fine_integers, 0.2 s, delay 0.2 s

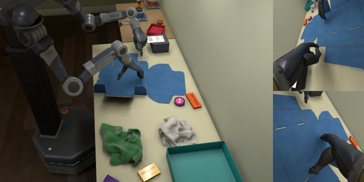R 496 -45 49, -20 -14 -97, 80 55 -24, 96, tips 15 -21 118, 21 115 119, 4 116 120, -13 116 116, -28 113 96. L 523 254 38, 0 0 -100, -59 80 0, 0, tips 33 -78 95, 29 -109 121, 6 -40 64, -10 -38 59, -22 -37 54. Base. Camera 652 -1177 1034, -7 72 -69, 99 10 0
49635,-4475,4926,-14032,-26654,3308,9600,1531,-2067,11811,2117,11455,11915,421,11581,12046,-1267,11617,11611,-2820,11294,9606,52263,25379,3796,9826,-29835,42,0,3278,-7758,9462,2907,-10933,12142,573,-3982,6411,-966,-3754,5879,-2198,-3747,5445,0,0,0

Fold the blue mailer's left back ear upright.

49441,-4443,2965,-14029,-26654,3313,9600,1575,-2170,11788,2115,11409,11906,421,11528,12027,-1274,11604,11601,-2819,11307,9627,52111,25315,2140,9853,-29811,33,0,3265,-7816,9524,2911,-10920,12129,570,-3983,6402,-965,-3713,5843,-2183,-3798,5446,0,-5,-3
